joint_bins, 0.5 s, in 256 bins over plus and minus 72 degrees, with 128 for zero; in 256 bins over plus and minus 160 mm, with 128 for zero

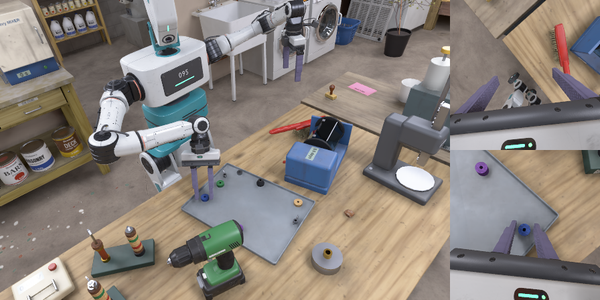R joints 89 42 -97 116 -115 97 123, 465 -232 26, 28 -32 -91, -75 -66 0, 41. L joints 122 72 -94 102 106 -114 89, 387 398 230, 0 0 -100, 83 -56 0, 128. Torso joints 378. Base. Camera 1075 -649 832, -58 51 -64, 71 70 -9

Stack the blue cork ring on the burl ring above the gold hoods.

128 128 128 128 128 128 128 44 128 128 128 128 128 128 128 255 128 128 128 128
